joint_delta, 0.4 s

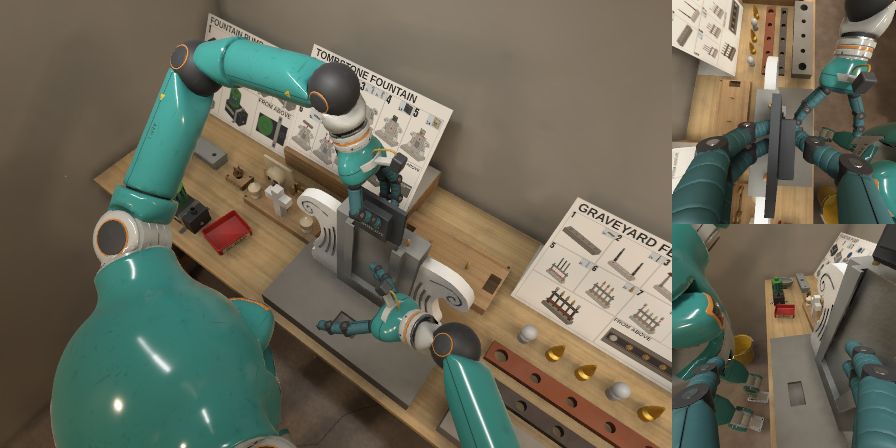R joints 93 85 -67 129 145 -45 34, 328 -53 294, -17 82 -54, 98 21 0, 126, tips 0 -75 145, 12 74 147, -12 74 147. L joints 134 58 -74 97 -55 79 -88, 418 -3 439, 13 -40 -91, -95 -31 0, 20, tips 0 18 145, 12 -19 146, -12 -19 147. Torso joints 458. Base. Camera 107 -317 1063, 31 45 -83, 82 -57 0

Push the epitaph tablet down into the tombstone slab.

R499488500482500496500500i500500500m500500500 L498501498517494497507485t500492498i500506498m500508497
